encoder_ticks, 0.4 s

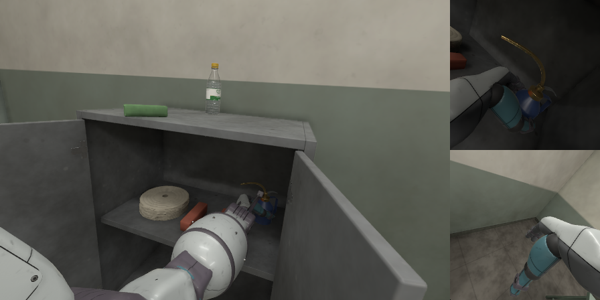R joints 138 26 -73 96 70 -98 66, 772 20 1208, 0 0 -100, 100 0 0, 119, tips 21 -14 152, 30 130 154, 6 130 155. L joints 61 2 57 64 -39 -13 92, 774 759 551, 87 24 -44, 27 -96 0, 71, tips 21 -13 153, 29 -104 154, 5 -105 154. Torso joints 337. Camera 409 96 986, 26 93 -26, 96 -25 7
3617,2341,1216,3140,2848,930,2796,119,21,-14,152,30,130,154,6,130,155,2737,2076,2699,2774,1604,1902,3097,71,21,-13,153,29,-104,154,5,-105,154,337

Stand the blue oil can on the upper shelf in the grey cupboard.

3617,2341,1216,3140,2849,930,2796,119,21,-14,152,30,130,154,6,130,155,2830,2073,2837,2685,1459,1981,3106,56,24,-48,147,29,-83,152,6,-93,152,337
